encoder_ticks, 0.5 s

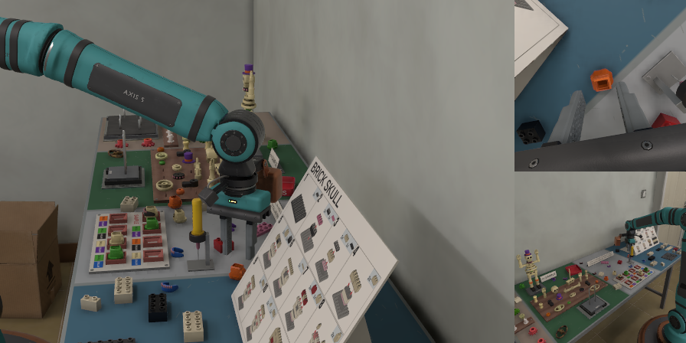R joints 15 4 108 0 68 -75, 649 -156 61, -1 0 -100, -87 50 1, 37. Base. Camera 591 -1406 641, 7 94 -32, 100 -7 0
2217,2088,3282,2050,2824,1192,37,0,0,2048

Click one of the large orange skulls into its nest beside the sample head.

2215,2095,3299,2050,2799,1194,37,0,0,2048
